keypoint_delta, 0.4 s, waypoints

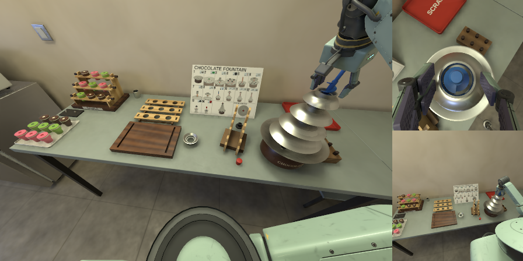R 421 195 385, 45 87 23, 45 0 -89, 64. Base. Camera 550, 0 71 70, 100 0 0

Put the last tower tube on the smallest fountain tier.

R437482474502499501502498501 B500500500
